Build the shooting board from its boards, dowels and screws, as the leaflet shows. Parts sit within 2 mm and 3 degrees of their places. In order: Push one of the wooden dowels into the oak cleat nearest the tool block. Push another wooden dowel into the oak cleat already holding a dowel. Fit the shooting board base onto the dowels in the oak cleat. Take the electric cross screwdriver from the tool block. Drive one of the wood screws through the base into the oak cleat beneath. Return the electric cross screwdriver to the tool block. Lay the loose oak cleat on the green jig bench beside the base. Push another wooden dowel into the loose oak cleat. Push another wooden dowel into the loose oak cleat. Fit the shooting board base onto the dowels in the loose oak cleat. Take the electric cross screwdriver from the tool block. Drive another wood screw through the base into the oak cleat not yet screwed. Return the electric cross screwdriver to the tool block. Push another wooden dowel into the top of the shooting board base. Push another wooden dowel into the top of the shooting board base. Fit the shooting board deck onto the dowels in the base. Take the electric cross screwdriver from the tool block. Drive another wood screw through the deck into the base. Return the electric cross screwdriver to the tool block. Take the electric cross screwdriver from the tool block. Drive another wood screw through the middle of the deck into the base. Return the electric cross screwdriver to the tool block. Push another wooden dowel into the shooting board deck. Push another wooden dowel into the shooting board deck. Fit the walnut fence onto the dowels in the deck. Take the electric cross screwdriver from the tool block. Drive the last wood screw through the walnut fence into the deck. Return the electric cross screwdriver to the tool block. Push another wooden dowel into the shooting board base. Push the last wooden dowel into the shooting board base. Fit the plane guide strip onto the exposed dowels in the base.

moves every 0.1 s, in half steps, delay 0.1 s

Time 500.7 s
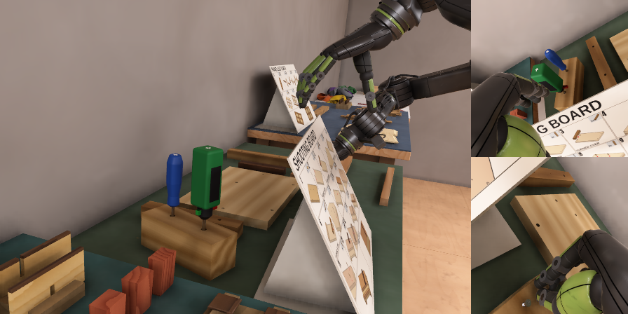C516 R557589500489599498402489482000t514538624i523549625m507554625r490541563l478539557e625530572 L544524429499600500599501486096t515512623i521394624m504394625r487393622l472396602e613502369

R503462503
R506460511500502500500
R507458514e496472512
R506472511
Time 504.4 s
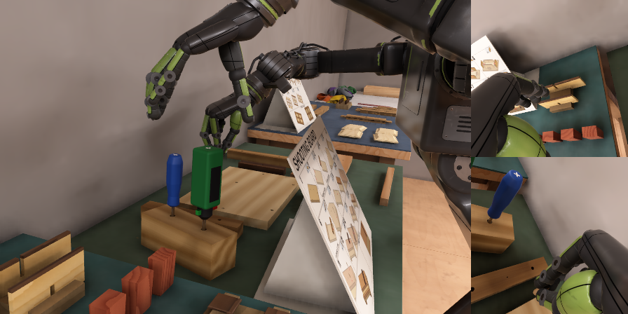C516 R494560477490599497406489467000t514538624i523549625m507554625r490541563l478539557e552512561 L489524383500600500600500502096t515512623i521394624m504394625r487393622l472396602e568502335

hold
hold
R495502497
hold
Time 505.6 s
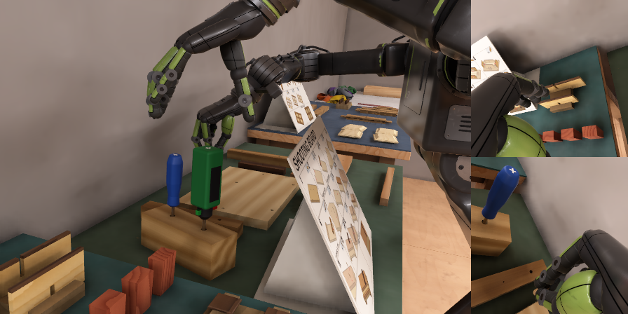C516 R487565477489599497406489467000t515538624i523549625m507554625r490541563l478539557e550515556 L490524383500600500600500502096t515512623i521394624m504394625r487393622l472396602e568502335

hold
hold
R502498502
hold
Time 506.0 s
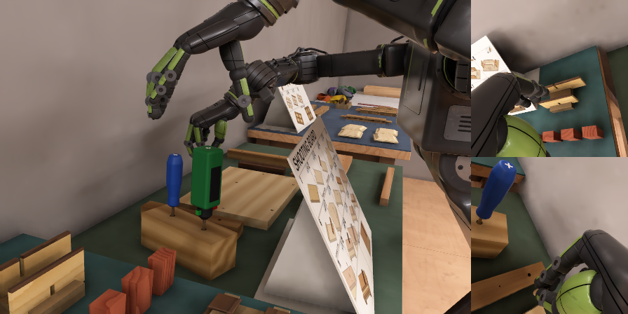C516 R486566477489599497406488467000t515538624i523549625m507554625r490541563l478539557e550516556 L490524384500600500600500502096t515512623i521394624m504394625r487393622l472396602e568502335

R492504500498500500500
R479512498
R458526496498500502500
R436540494
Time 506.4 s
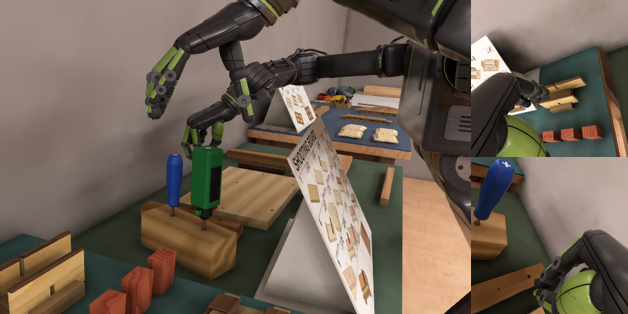C516 R483568476489599496406488467000t515538624i523549625m507554625r490541563l478539557e549518553 L490524384500600500600500502096t515512623i521394624m504394625r487393622l472396602e568502335

R426550496498500502500e480520449 L502498502
R432552497e484522450
R453548499499500504500e491522461
R474538501
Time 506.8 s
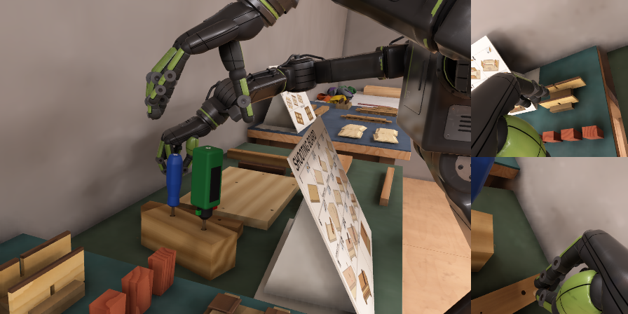C516 R469578475488599495407487467000t515538624i523549625m507554625r490541563l478539557e546521546 L490524384500600500600500502096t515512623i521394624m504394625r487393622l472396602e568502335

R488524502
hold
hold
hold
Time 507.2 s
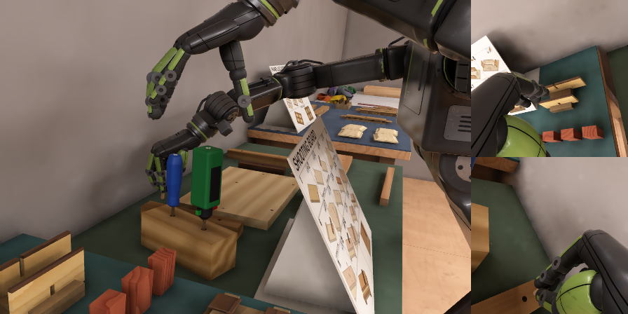C516 R465584475487599495407486467000t515538624i523549625m507554625r490541563l478539557e545524542 L490524384500600500600500502096t515512623i521394624m504394625r487393622l472396602e568502335

R506504499498500498500
R510510498497500496500
R510516498497500496500
R508518499497500496500
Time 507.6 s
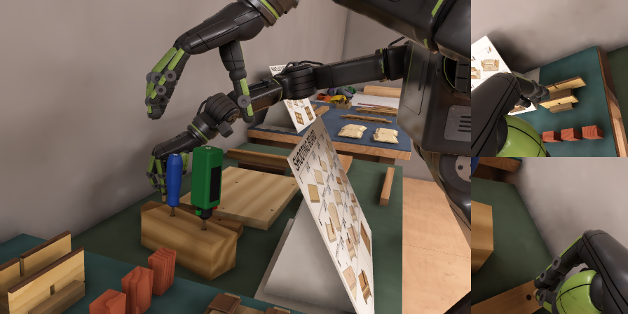C516 R466586474488599493406487467000t515538624i523549625m507554625r490541563l478539557e545525542 L490524384500600500600500502096t515512623i521394624m504394625r487393622l472396602e568502335

R502514502
R498508502t499502500
R498504502
R500502502
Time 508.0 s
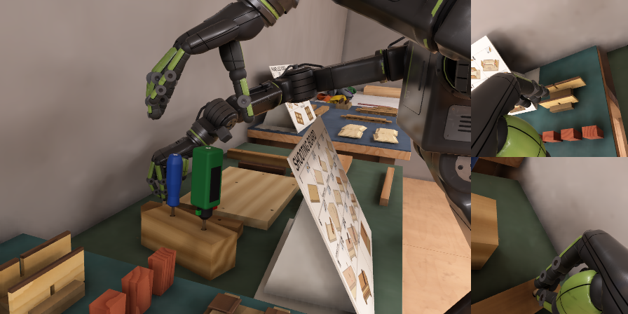C516 R466589474490599492406488467000t515538624i523549625m507554625r490541563l478539557e546526541 L490524384500600500600500502096t515512623i521394624m504394625r487393622l472396602e568502335

R502502502
R502502502
R504502501
R504502501
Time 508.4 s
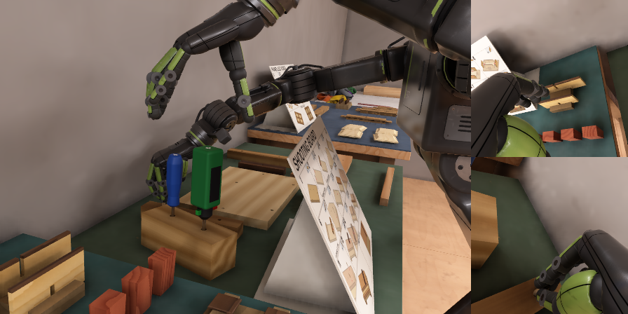C516 R466589474490599493406488467000t514538624i523549625m507555625r490541563l478539557e546527541 L490524384500600500600500502096t515512623i521394624m504394625r487393622l472396602e568502335

R504502501
R504500499
R504496499
R504492499
R502490502
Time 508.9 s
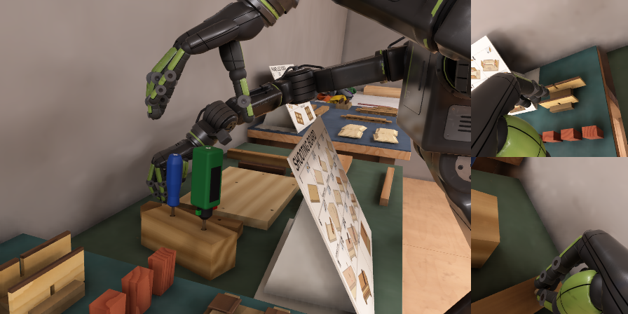C516 R466590474490599493406488467000t514538624i523549625m507555625r490541563l478539557e546527541 L490524384500600500600500502096t515512623i521394624m504394625r487393622l472396602e568502335

R502492502498500500500
hold
hold
R502500502t501502499
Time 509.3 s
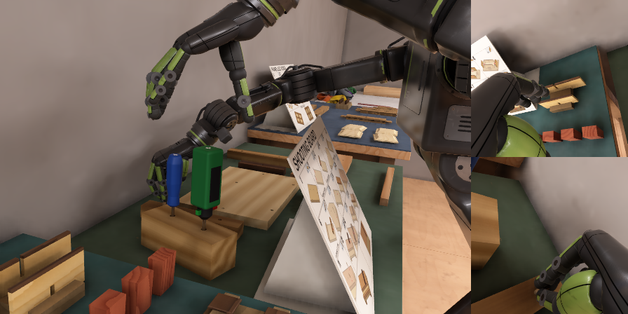C516 R466589474490599492406488467000t514538624i523549625m507555625r490541563l478539557e546527541 L490524384500600500600500502096t515512623i521394624m504394625r487393622l472396602e568502335

R502502502t500501500i500501501m500499500
Rt500499500m500501500
R502496502t500496500i500503501m500503500
R502490502t500494500i500505501m500506500
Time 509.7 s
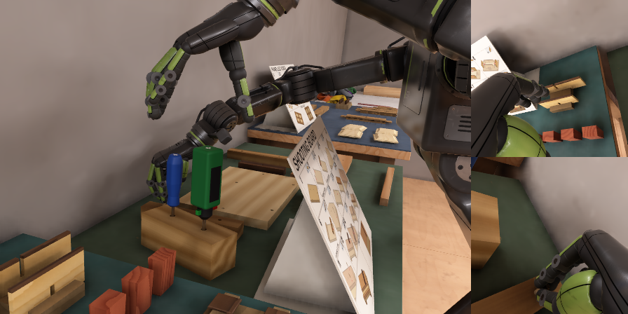C516 R466589474490599492406487467001t514537624i523550626m507556626r490541563l478539557e546527541 L490524384500600500600500502096t515512623i521394624m504394625r487393622l472396602e568502335

R500482502i501512500m500508500r500500501l500500501
R496476503504500497500i500512500m500504500r500500502l500500502
R492474501505500493500t501500500i501510500m500501500
R484482499508500490500t501500500i500502499r500500502
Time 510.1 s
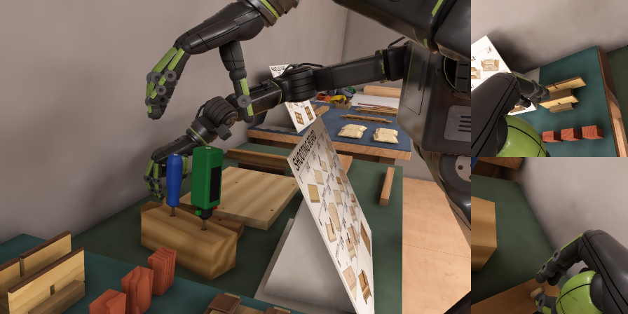C516 R465587474490599493406489467014t514532624i524560626m507563625r490541564l478539558e545526541 L490524384500600500600500502096t515512623i521394624m504394625r487393622l472396602e568502335

R479492498510500488500l501500501
R481496497508500488500
R489496498505500493500
R496496501504500497500
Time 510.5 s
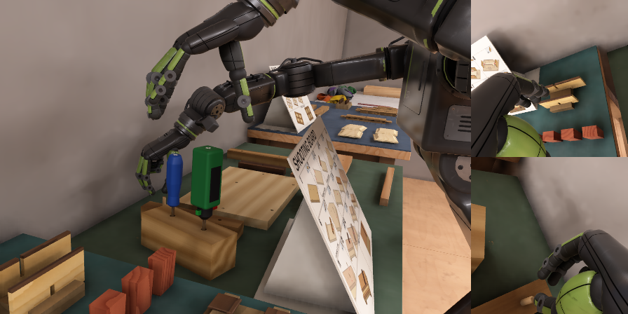C516 R461585474499600499406498466015t515532624i524562625m507562625r490541566l479539560e542522533 L490524383500600500600500502096t515512623i521394624m504394625r487393622l472396602e568502335

hold
hold
hold
R506504499
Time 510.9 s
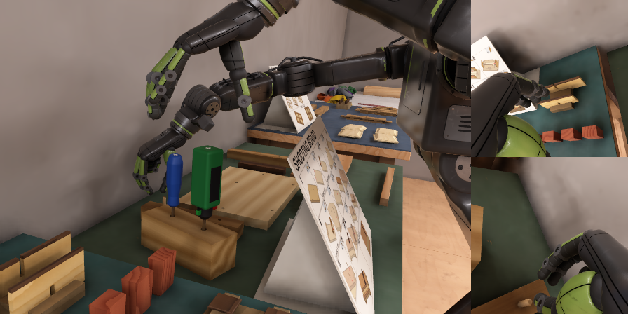C516 R461585474500600500406500466015t515532624i524561625m507562625r490541566l479539560e542522531 L490524384500600500600500502096t515512623i521394624m504394625r487393622l472396602e568502335

R507512495498500500500
R506514497
R504510501
R505514503
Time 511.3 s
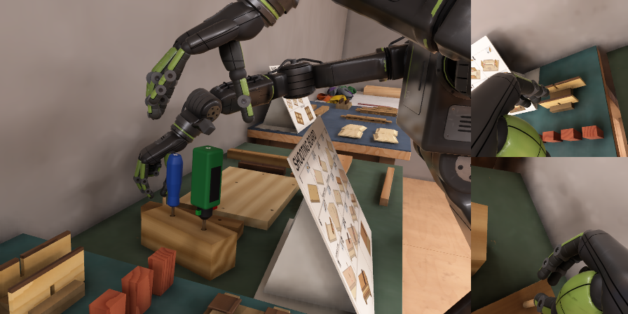C516 R461586473500600499406500466015t515532624i524561625m507562625r490541566l479539560e542523530 L490524384500600500600500502096t515512623i521394624m504394625r487393622l472396602e568502335

R505522503
R505526503
R505532505502502498500
R505536505t501499501e502510487
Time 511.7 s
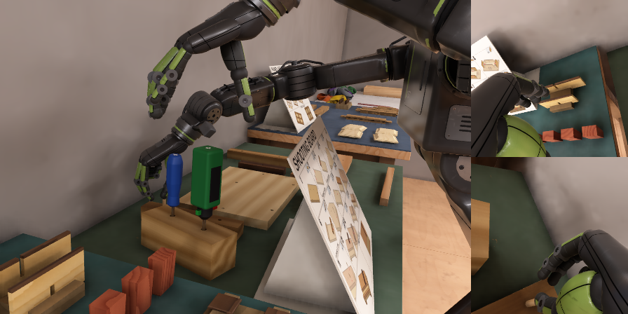C516 R461588473500600499406500466014t514533624i524561625m507562625r490541566l479539560e542524530 L490524384500600500600500502096t515512623i521394624m504394625r487393622l472396602e568502336

R505540505
R505542505
R505544507
R503542507t502497502
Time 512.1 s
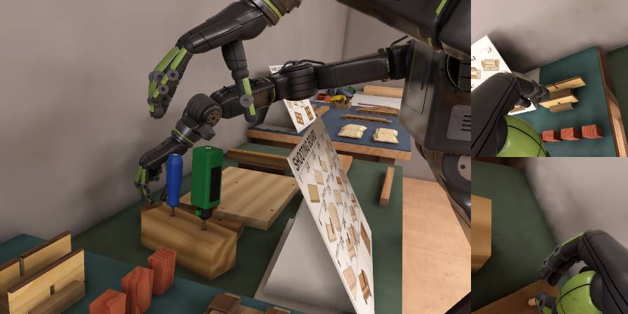C516 R462590473501600500406501467013t514534624i524561625m507562625r490541566l479539560e542524528 L491523384499600500600501502096t515512623i521394624m504394625r487393622l472396602e568501336

Rt503497502
Rt503496502
hold
R503536507
R505508507t503496502
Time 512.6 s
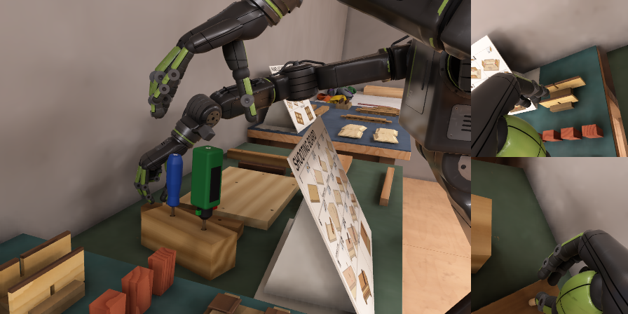C516 R462590473501600500406501467013t514534624i524561625m507562625r490541566l479539560e542524528 L491523383499600500600501502096t515512623i521394624m504394625r487393622l472396602e568501336

R505478507t503495502
R501450504
R502434502t499500499
R508456500t498502499
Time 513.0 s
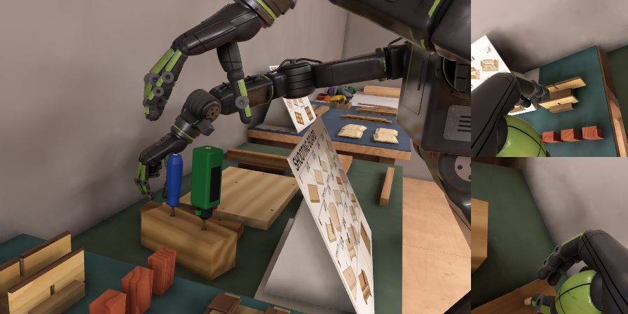C516 R461586474502600500406502467017t517530626i524561625m507562625r490541566l479539560e542522531 L489524384500600500600500502096t515512623i521394624m504394625r487393622l472396602e568502336

R506480501t498502499
hold
hold
hold
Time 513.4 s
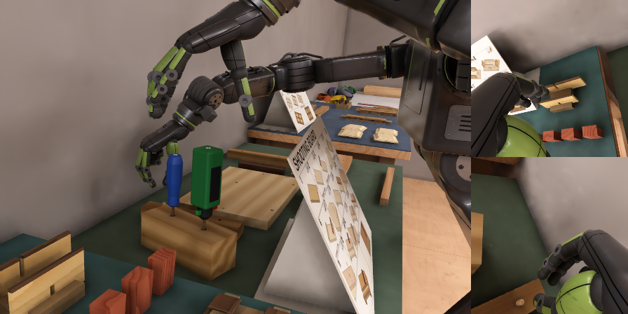C516 R462580474501600500406501467015t515532625i524561625m507562625r490541566l479539560e541519532 L490524383500600500600500502096t515512623i521394624m504394625r487393622l472396602e568501335

hold
B499496500
B497484500
B494468501
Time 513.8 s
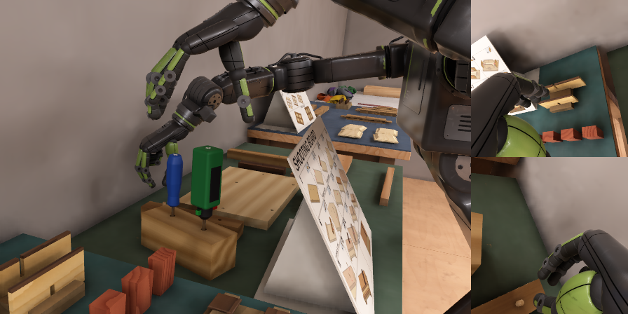C516 R462580474501600500406501467015t515532625i524561625m507562625r490541566l479539560e542519533 L490524384500600500600500502096t515512623i521394624m504394625r487393622l472396602e568501336

B491457501
B490453501
B492459501
B494471501
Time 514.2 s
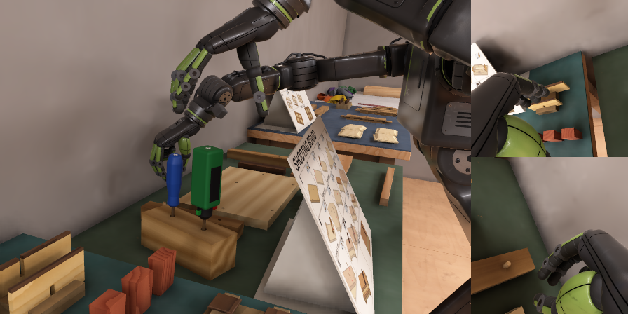C516 R468580490501600500406501467015t515532625i524561625m507562625r490541566l479539560e548519549 L497523400499600500600501502096t515512623i521394624m504394625r487393622l472396602e574501351

hold
hold
hold
hold
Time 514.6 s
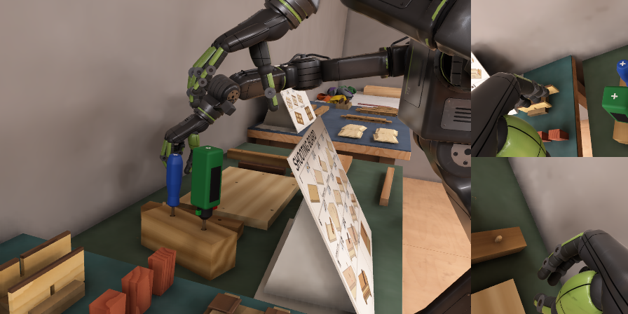C516 R471580496501600500406501467015t515532625i524561625m507562625r490541566l479539560e550519554 L500524406500600500600500503096t515512623i521394624m504394625r487393622l472396602e578501358

hold
hold
hold
hold
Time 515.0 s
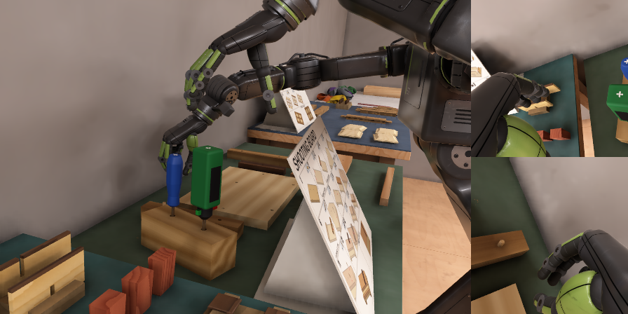C516 R471580496501600500406501467015t515532625i524561625m507562625r490541566l479539560e550519555 L500524406500600500600500503096t515512623i521394624m504394625r487393622l472396602e578501358

hold
hold
R509480502500498500500
R520464507498492500500
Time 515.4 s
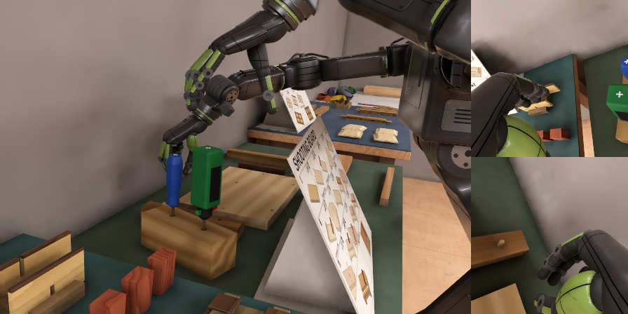C516 R471580495501600500406501466015t515532625i524561625m507562625r490541566l479539560e550519555 L499524405500600500600500503096t515512623i521394624m504394625r487393622l472396602e578501358

R557472512498474502500
R597494517496456503500
R617504519496448501500e541508598
R621506518496446501500e543504588
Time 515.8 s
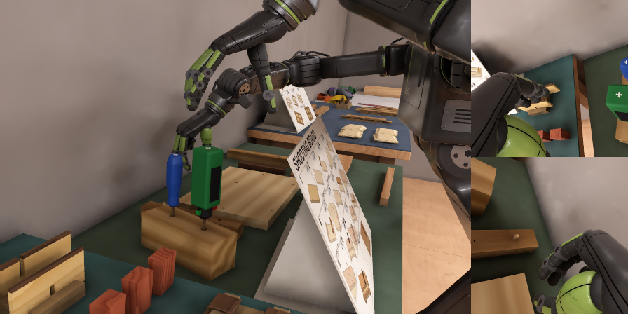C516 R482576497500600499413499450015t515532625i524562625m507562625r490541566l479539560e554518567 L500524406500600500600500503096t515512623i521394624m504394625r487393622l472396602e578501358

R619508517496444501500
R617508515496444499500
R617506515494444499500
R619506517494444501500
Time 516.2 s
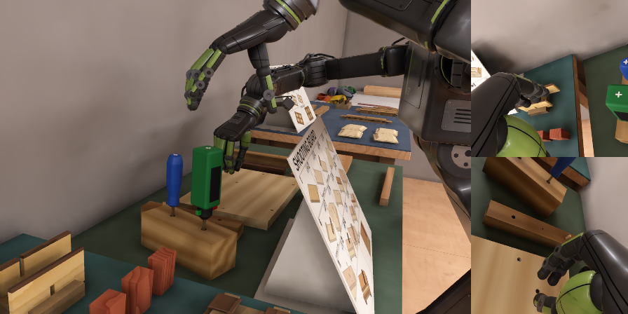C516 R510577501499600496444496417015t515532625i524562625m507562625r490541566l479539560e567520588 L500524405500600500600500503096t515512623i521394624m504394625r487393622l472396602e578501358

R619508519496446501500e546504548
R619508519496446501500e542502541
R617508517496446501500
R619508517496444501500
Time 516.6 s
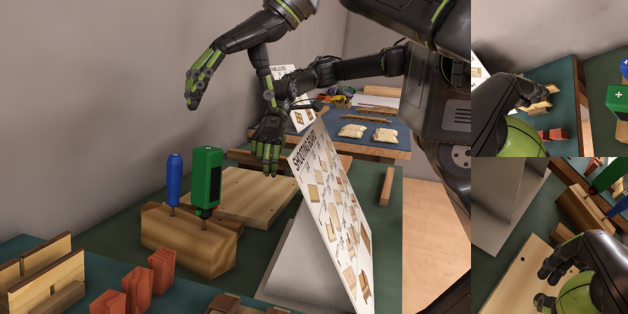C516 R532578504499600492475492403015t515532625i524562625m507562625r490541566l479539560e574521596 L500524406500600500600500503096t515512623i521394624m504394625r487393622l472396602e578501358

R609506516496448501500
R594508515496456499500
R561518509498472498500
R529526505500486498500
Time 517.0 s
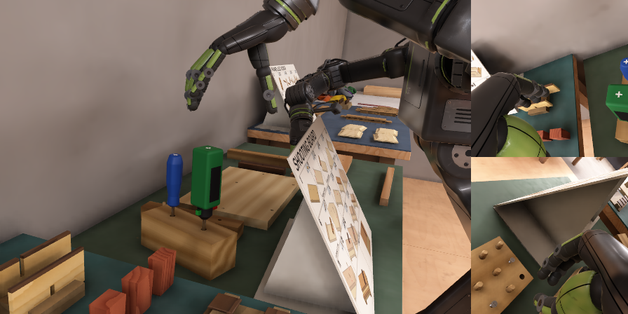C516 R554580508501599489512489401015t515532625i524562625m507562625r490541566l479539560e582523602 L500524405500600500600500503096t515512623i521394624m504394625r487393622l472396602e578501358

R511520502
hold
R502500500
hold
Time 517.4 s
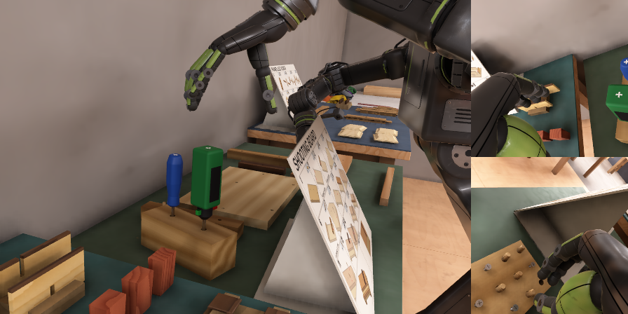C516 R558584508502599489518489402015t515532625i524562625m507562625r490541566l479539560e583525602 L499524405500600500600500503096t515512623i521394624m504394625r487393622l472396602e578501358

hold
hold
R503512504
R505528503t500506500i500495500m500495500
R505532503
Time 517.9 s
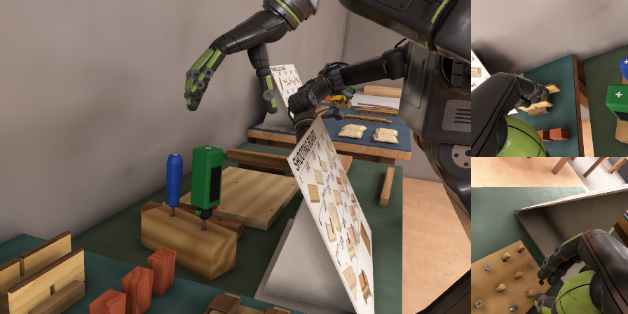C516 R558586508502599489518489402015t515532625i524561625m507562625r490541566l479539560e584527602 L500524405500600500600500503096t515512623i521394624m504394625r487393622l472396602e578501358

R503526504t500506500i500495500m500494500e499508496
R502516502t500506500i500495500m500494500e498502498
Rt500506500i500495500m500494500
R504500501500498500500t500502500m500497500
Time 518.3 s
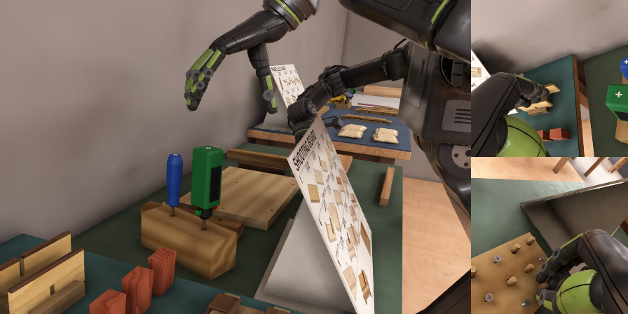C516 R558590508502599489517489402002t515538625i524556626m507555626r490541566l479539560e584528601 L500524406500600500600500503096t515512623i521394624m504394625r487393622l472396602e578502358

Rt500504498i499499499m499500499r500500499l500500499
Rm499500499r500500498l500500498
hold
Rr500500498
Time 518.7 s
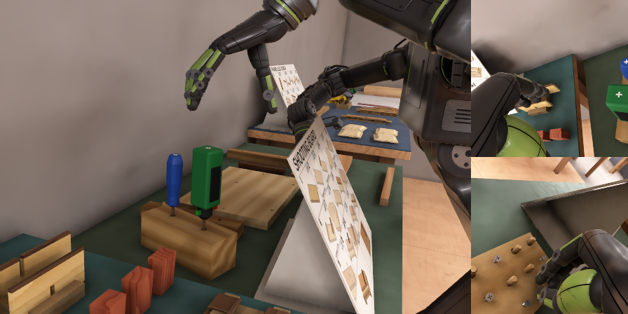C516 R559590508502599489518489402000t515539625i524555626m506554625r490541565l479539559e584528601 L500524405500600500600500503096t515512623i521394624m504394625r487393622l472396602e578502358

hold
hold
hold
hold
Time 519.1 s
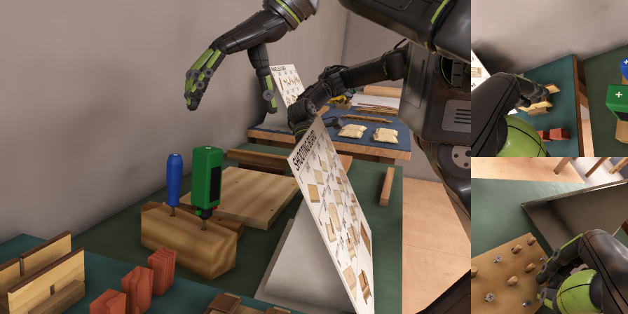C516 R559591508502599489518489402000t515540624i523555625m506554625r490541563l479539558e584528601 L500524406500600500600500503096t515512623i521394624m504394625r487393622l472396602e578502358

hold
hold
hold
hold
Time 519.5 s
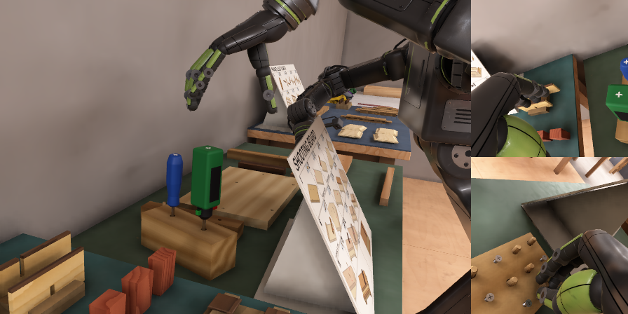C516 R559591508502599489518489402000t515540624i523555625m506554625r490541563l479539558e584528601 L500524406500600500600500503096t515512623i521394624m504394625r487393622l472396602e578502358

hold
hold
R500488500
R500478500
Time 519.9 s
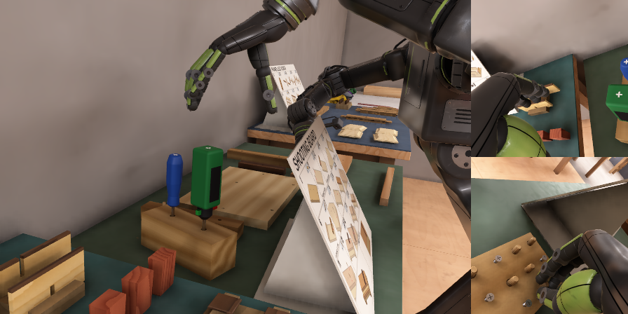C516 R559591508502599489518489402000t515540624i524555625m506554625r490541563l479539558e584528601 L500524405500600500600500503096t515512623i521394624m504394625r487393622l472396602e578502358

R500468502
R494464503498502500500
R460458501498512500500
R431458501498520500500
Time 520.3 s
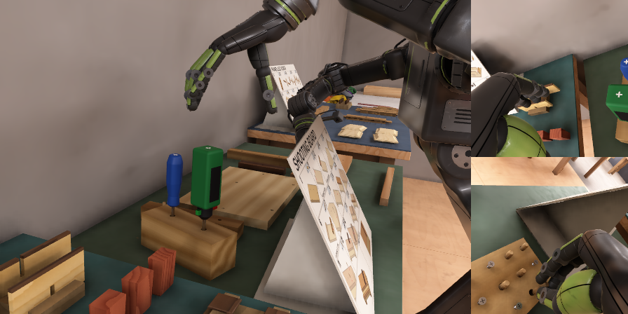C516 R557584508502599489517489402000t515540624i524555626m506554625r490541563l479539558e583524602 L500524405500600500600500503096t515512623i521394624m504394625r487393622l472396602e578502358

R447472502498516500500
R480490502
hold
hold
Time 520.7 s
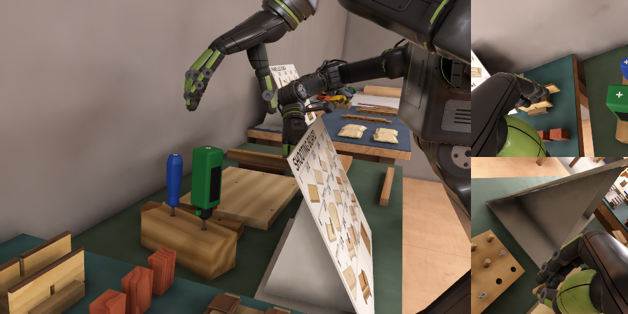C516 R548579508501599488508488401000t515540624i524555626m506554625r490541563l479539558e581523601 L499524405500600500600500503096t515512623i521394624m504394625r487393622l472396602e578502358

hold
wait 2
R502500502
hold
hold
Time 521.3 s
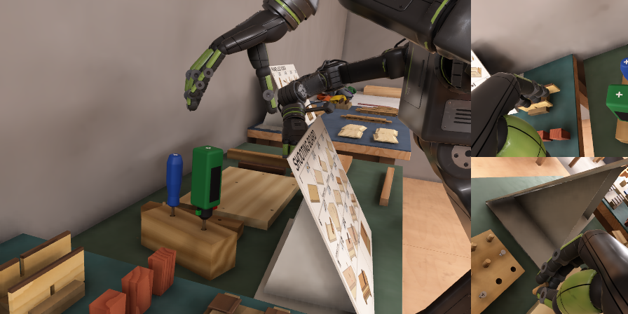C516 R548579508501599488508488401000t515540624i524555626m506554625r490541563l479539558e581523601 L500524405500600500600500503096t515512623i521394624m504394625r487393622l472396602e578502358

hold
R482496499500508500500
R457496498500516500500e482490489
R420494495500528500500
R392496489500538500500
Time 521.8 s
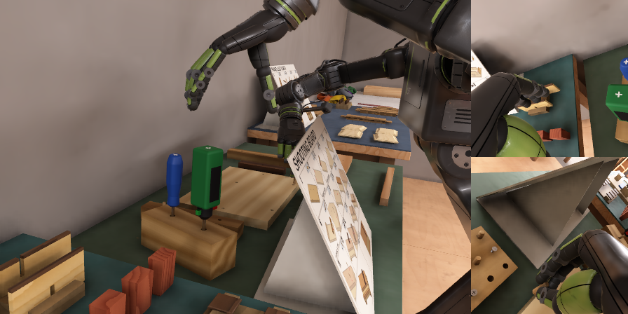C516 R541579508500599488500488401000t515540624i524555626m506554625r490541563l479539558e578522599 L500524406500600500600500503096t515512623i521394624m504394625r487393622l472396602e578501358

R388496466498538502500
R399496439498532502500
R418496411498524502500e432498421
R434496394498518502500e432494409
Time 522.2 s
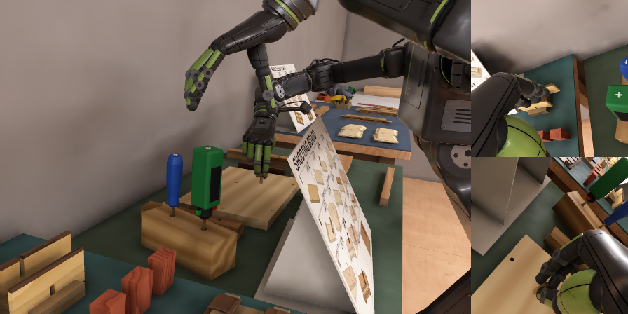C516 R518579498498599487474487404000t515540624i524555626m506554625r490541563l479539558e565523586 L499524406500600500600500503096t515512623i521394624m504394625r487393622l472396602e578501358

R440496387499514504500
R445496388499514504500
R448498396498512502500
R455502411498510502500
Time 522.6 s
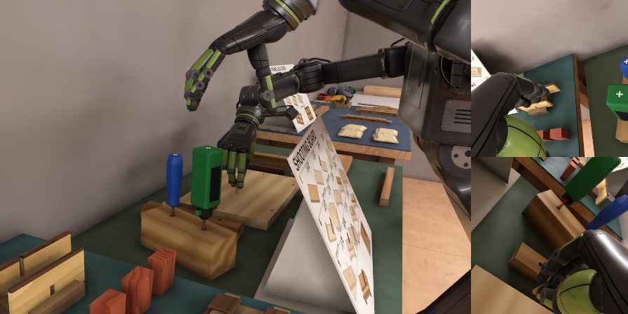C516 R506579477496599487466487407000t515540624i524555626m506554625r490541563l479539558e556523569 L500524405500600500600500503096t515512623i521394624m504394625r487393622l472396602e578502358

R473516442500508502500 L503496504
R488524470
R497518493
R502506500
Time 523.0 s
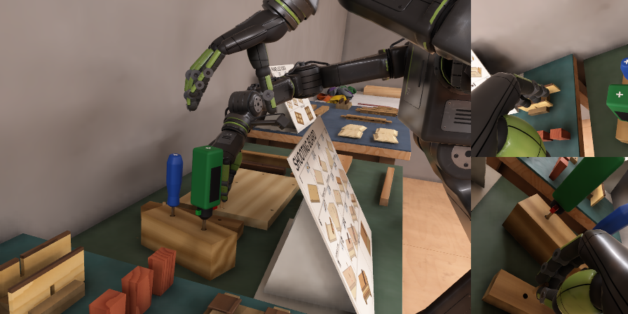C516 R499582463495599488460487409000t515540624i524555626m506554625r490541563l479539558e552525554 L499524405500600500600500503096t515512623i521394624m504394625r487393622l472396602e578502358

hold
hold
hold
hold
